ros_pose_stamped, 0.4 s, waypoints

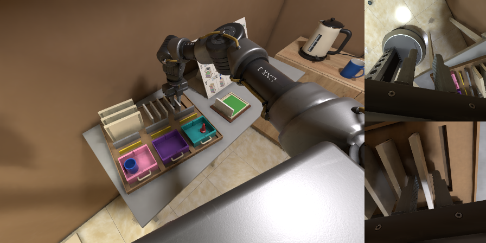R 659 -246 46, 0 0 -100, 13 -99 0, 24. L 400 385 347, 0 0 -100, 87 -50 0, 26. Base. Camera 118 -31 643, 55 -26 -79, -42 -91 0
right_pose: {position: {x: 0.6593, y: -0.2465, z: 0.0457}, orientation: {x: 0.998, y: 0.065, z: 0.001, w: 0.001}}
right_gripper: {position: 0.0238}
left_pose: {position: {x: 0.3998, y: 0.3851, z: 0.3471}, orientation: {x: 0.866, y: 0.500, z: 0.000, w: 0.001}}
left_gripper: {position: 0.0258}
base: {forward: 0.0000, left: 0.0000, turn_left: 0.000}

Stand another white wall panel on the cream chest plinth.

right_pose: {position: {x: 0.6591, y: -0.2466, z: 0.0464}, orientation: {x: 0.998, y: 0.062, z: -0.004, w: 0.003}}
right_gripper: {position: 0.0000}
left_pose: {position: {x: 0.3998, y: 0.3850, z: 0.3471}, orientation: {x: 0.867, y: 0.498, z: 0.000, w: -0.002}}
